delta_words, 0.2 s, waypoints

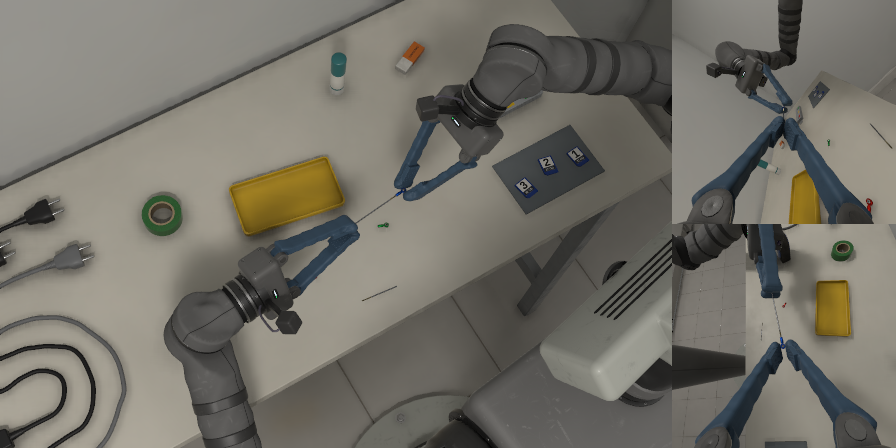R 157 1238 578, -47 81 -35, -55 4 84, 6. L 65 1238 509, 80 1 60, 23 92 -32, 0. Camera 1388, 4 92 39, 100 -4 0

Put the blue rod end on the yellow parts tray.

R right 0 close 6 L right 0 tipaway 0 open 15
